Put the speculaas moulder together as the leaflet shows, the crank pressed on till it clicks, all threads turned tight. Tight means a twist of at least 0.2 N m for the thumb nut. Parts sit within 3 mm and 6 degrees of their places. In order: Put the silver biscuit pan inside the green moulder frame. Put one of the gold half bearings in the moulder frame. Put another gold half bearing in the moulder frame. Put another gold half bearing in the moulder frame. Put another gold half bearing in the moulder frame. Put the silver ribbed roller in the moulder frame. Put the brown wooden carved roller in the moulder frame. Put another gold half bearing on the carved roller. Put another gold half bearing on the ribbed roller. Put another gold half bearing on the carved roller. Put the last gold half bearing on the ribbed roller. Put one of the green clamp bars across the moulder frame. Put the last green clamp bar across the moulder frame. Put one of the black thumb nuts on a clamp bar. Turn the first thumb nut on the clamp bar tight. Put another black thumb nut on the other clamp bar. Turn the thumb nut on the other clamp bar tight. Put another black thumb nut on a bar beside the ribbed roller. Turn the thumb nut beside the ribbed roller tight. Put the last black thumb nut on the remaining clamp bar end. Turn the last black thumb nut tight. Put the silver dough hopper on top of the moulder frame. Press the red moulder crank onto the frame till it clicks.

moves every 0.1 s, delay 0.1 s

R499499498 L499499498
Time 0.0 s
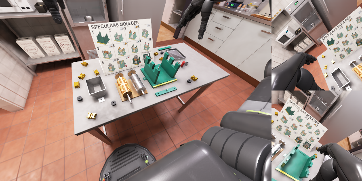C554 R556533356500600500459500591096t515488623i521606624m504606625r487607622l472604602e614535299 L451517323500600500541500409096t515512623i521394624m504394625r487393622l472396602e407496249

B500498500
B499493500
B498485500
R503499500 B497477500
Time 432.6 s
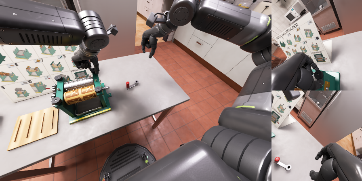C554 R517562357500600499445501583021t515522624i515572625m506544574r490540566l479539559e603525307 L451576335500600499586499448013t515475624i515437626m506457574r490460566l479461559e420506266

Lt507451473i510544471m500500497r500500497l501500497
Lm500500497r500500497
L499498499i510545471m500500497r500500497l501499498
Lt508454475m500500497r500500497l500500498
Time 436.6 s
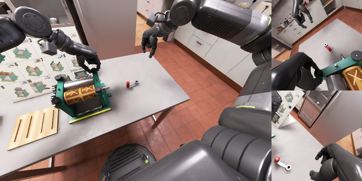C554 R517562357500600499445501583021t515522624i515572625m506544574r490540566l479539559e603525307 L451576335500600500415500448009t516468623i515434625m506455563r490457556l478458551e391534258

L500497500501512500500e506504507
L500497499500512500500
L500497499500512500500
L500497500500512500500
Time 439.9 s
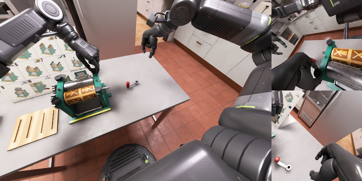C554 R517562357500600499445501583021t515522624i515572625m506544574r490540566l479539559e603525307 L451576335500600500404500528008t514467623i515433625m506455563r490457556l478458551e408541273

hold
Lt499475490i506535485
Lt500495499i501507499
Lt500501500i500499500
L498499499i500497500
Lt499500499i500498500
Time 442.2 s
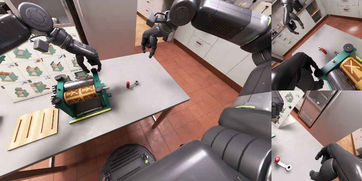C554 R517562357500600499445501583021t515522624i515572625m506544574r490540566l479539559e603525307 L451576335499600499408499460020t515477624i515429625m507456574r490460566l479461559e394539262

L501498499501462499500
L500498498501481499500
hold
hold
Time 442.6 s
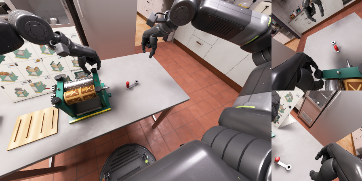C554 R517562357500600499445500583021t515522624i515572625m506544574r490540566l479539559e603525307 L451576335500600500433500425020t515477624i515429625m507456574r490460566l479461559e389530255

L499499499
Lt500497500i500504500
L500499499t500495500i500505500
L501499499i500505500
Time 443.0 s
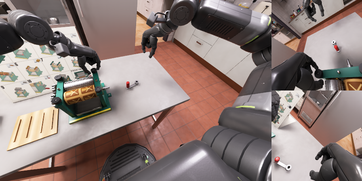C554 R517562357500600499445501583021t515522624i515572625m506544574r490540566l479539559e603525307 L451576335500600500433500425017t515476624i515431626m507456574r490460566l479461559e389530254

Lt500495500i500505500
Lt500498500i500506500
Li500502499
Lt502479493i503521492m500500498r500500498l500500499
Lt505461482i507536481m500500497r500500497l500500497
Lt507452473i510544472m500500497
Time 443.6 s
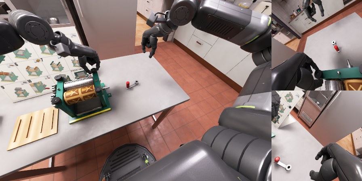C554 R517562357500600499445501583021t515522624i515572625m506544574r490540566l479539559e603525307 L452576335500600500433500425011t515472624i515436625m507456574r490460566l479461559e389530255

Lt507454474m500500497r500500497l501499497
Lt507454474i510544473m500500497r500500497
Lm500500497r500500497l501499498
Li510546472m500500497r500500497l500500498
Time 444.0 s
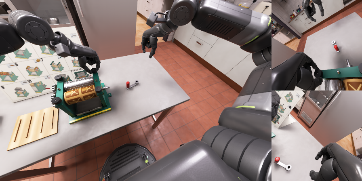C554 R517562357500600499445501583021t515522624i515572625m506544574r490540566l479539559e603525307 L452576335500600500433500425009t515469624i515435625m507456569r490460562l479460555e389530255

hold
Lm500500497r500499497l500500498
hold
L501498500500503500500m500500497l500499498
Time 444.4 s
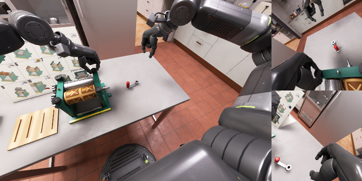C554 R517562357500600499445501583021t515522624i515572625m506544574r490540566l479539559e603525307 L452576335500600500433500426009t515469624i515435625m507456566r490459558l479460553e389530255

L501498500500509500500m500499498r499499499e503504505
L501498499500514499500
L501498499500516499500
L501498499500517500500r500499499l500499500
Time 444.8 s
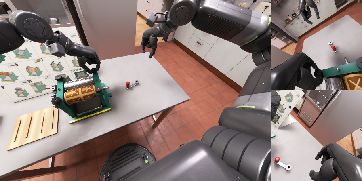C554 R517562357500600499445501583021t515522624i515572625m506544574r490540566l479539559e603525307 L451576335500600500424500435009t517469624i515435625m507455563r490458557l478459551e390531256

L502498499500517500500
L502498498500517500500t501457475r500499499
L502498498500517500500
L503498498500517500500e510505511
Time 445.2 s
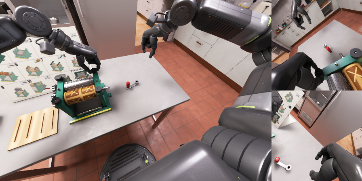C554 R517562357500600499445501583021t515522624i515572625m506544574r490540566l479539559e604525307 L451576335500600500412500453008t521468623i515434625m507455563r490457556l478458551e391536258

L503498497500517499500
L503498497500515499500t496458476i510547471
L503498497499511500500
L500499498500497500500
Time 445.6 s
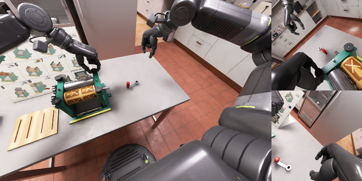C554 R517562357500600499445501583021t515522624i515572625m506544574r490540566l479539559e604525307 L451576335500600500404500471008t523468623i515435625m507455563r490457556l478458551e394538262

R500498498
Lt494458476
Li510548470
hold
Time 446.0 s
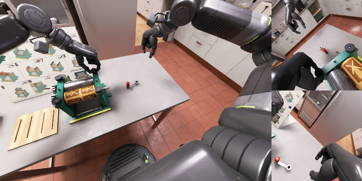C554 R517562357500600499445500583021t515522624i515572625m506544574r490540566l479539559e604525307 L451576336500600501406501466008t522467623i515434625m507455563r490457556l478458551e393538261

L501498499500503500500t494459477
L501498498500508500500
L501499498500513500500
L501499498500515500500
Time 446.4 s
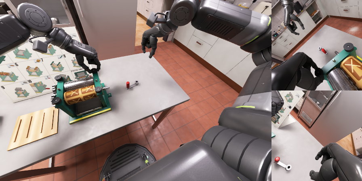C554 R517562357500600499445501583021t515522624i515572625m506544574r490540566l479539559e603525307 L451576336500600501404501472008t522467623i515433625m507455563r490457556l478458551e394539262

L500499498500498500500t492460477i510550469
hold
Lt514475485i509542474
L492497493t511488494i508537476
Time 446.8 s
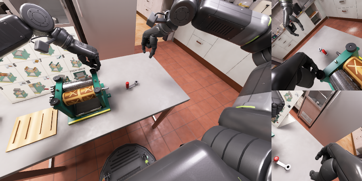C554 R517562356500600499445501583021t515522624i515572625m506544574r490540566l479539559e602525306 L452577336501600501404501472000t508441611i517445622m507453562r490457556l478458551e394539262

hold
Lt510486492i508538475
Lt510488493i508538476m500501499r500499499l500500499
Lt509494497i507532483m500500498r500499498l500499498
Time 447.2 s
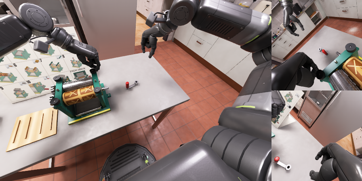C554 R516562356500600499445501583021t515522624i515572625m506544574r490540566l479539559e602525306 L452576336501600501404501472000t509441612i517443623m507453563r490457556l478458551e394539262

Lt507501501i505525489m499499498r500499498
L492498494t507504502i505521492
L492495494t506512504i504512496m500502502r500501502l501501502
L493492494t503527508i502496501m500503507r500501505l501503506
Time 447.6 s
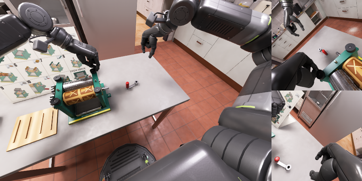C554 R516562356500600499445501583021t515522624i515572625m506544574r490540566l479539559e602525307 L451576336501600501404501472000t509443613i516441625m506452562r490456554l478457549e393539262

L493488494t501536509i501486502m500505509r500503508l501503507
L494488494t503535509i499487501m500502508
L498489498t505527505i498492499m500500506r500501503
L500489500500497500500t504508502i498497499m500500504r500500502l500500502
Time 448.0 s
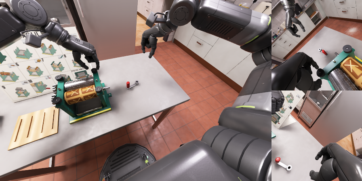C554 R517562357500600500445500583021t515522624i515572625m506544574r490540566l479539559e603525308 L450572335501600501404501472021t512478622i517427627m506457571r490459562l479460556e394538263

L499492496499484501500t502499501i499501499m500500502r500500502e491487488
L495495492498469501500r500500502l500500502e483482479
L495497492499461500500r500500502e482480475
L497498495500463499500t500498501i500501500r500500502e489480481
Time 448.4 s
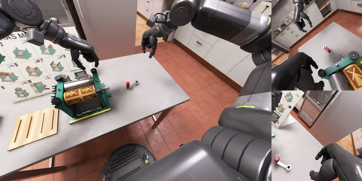C554 R517562357500600499445501583021t515522624i515572625m506544574r490540566l479539559e603525307 L449569334499600499416499446024t515481624i515426626m506457574r490459564l478461558e391533258

L500498498501477499500l501500501
hold
hold
L499499499500500500500
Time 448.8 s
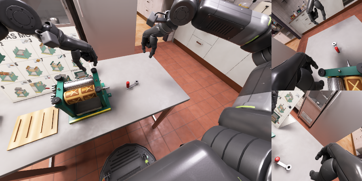C554 R517562357500600499445501583021t515522624i515572625m506544574r490540566l479539559e603525307 L449569334500600500433500426023t515479624i515427626m506457574r490459566l479461559e388527253

L499500498
L499502498
L500505499
L500508499
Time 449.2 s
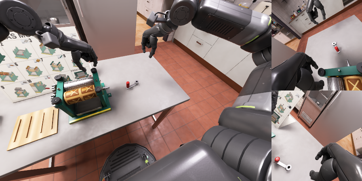C554 R517562357500600499445500583021t515522624i515572625m506544574r490540566l479539559e603525307 L449570333500600499433500426022t515479625i515427626m506457574r490459566l479461559e388528253

L500510499
L499510498
L499509498
L499508498i500502500
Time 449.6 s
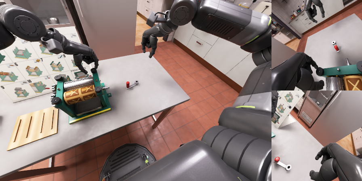C554 R517562357500600499445500583021t515522624i515572625m506544574r490540566l479539559e603525307 L449574334500600500433500426023t515479625i515425626m506457574r490459566l479461559e388529253

L499505498i500504499
hold
Li500505499
hold
Lt500499500i501503500
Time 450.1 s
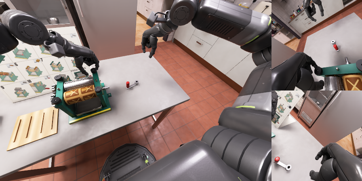C554 R517562357500600499445501583021t515522624i515572625m506544574r490540566l479539559e603525307 L449575334500600500433500426023t515479625i514425625m506457574r490459566l479461559e387531253

L502500500t500495500i501501500
L506500502500499500500
L508500502t500495500
L505499501t500496500
Lt500496500
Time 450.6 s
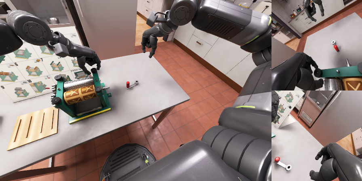C554 R517562357500600499445501583021t515522624i515572625m506544574r490540566l479539559e603525307 L451576335500600499434500425018t515474625i515426625m506457574r490459566l479461559e389530254

Lt499500500
Lt500487496i501514497m500500499r500500499l500500499
Lt503471488i504530490m500500497r500500497l500500497
Lt506457477i507541480m500500497
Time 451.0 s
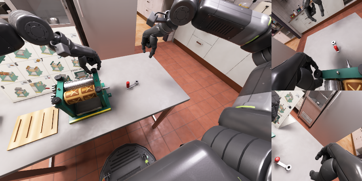C554 R517562357500600499445501583021t515522624i515572625m506544574r490540566l479539559e603525307 L452576335500600499434500425011t515471624i516433624m506457574r490459565l479461559e389530255

Lt506456475i506539479m500500497r500500497l500500497
Lt507455475i507540478m500500497r500500497
Li507540478m500500497r500500497l501499498
Lm500500497r500500497l501499498
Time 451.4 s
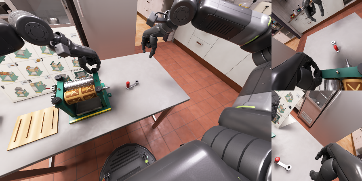C554 R517562357500600499445501583021t515522624i515572625m506544574r490540566l479539559e603525307 L452576335500600499434500425008t514468624i516434624m506456569r490459561l479460555e389531255

Lt508456474m500500497r500500497l500499498
hold
L500498500500501500500m500500497r500499498l500500498
L500498500500507500500
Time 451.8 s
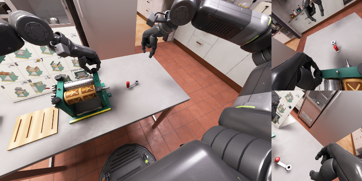C554 R517562357500600499445501583021t515522624i515572625m506544574r490540566l479539559e603525308 L452576335500600499434500425008t514468623i516434624m507456566r490459558l479459553e389531255

L501498500500512500500e503505505
L501498500501515500500m500499498r499499499l500499499
L501498500501516500500
L501498500500517500500
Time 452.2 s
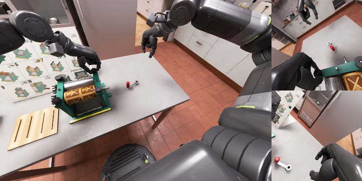C554 R517562357500600499445501583021t515522624i515572625m506544574r490540566l479539559e603525307 L451576335500600499423499437008t518468623i515434624m507456563r490458557l478459551e390532256

L502498499500517500500t503457475r500499499
L502498499500516499500
L502498498500516499500
L502498498500517500500
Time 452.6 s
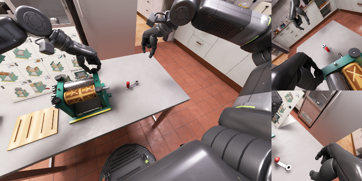C554 R517562357500600499445501583021t515522624i515572625m506544574r490540566l479539559e603525307 L451576335500600499411500455008t521467623i515434624m507455563r490457556l478458551e391537259

L502498498500517500500
L503498497500517500500t496459476i508542477e511502510
L503498497500517500500
L503498496500513500500
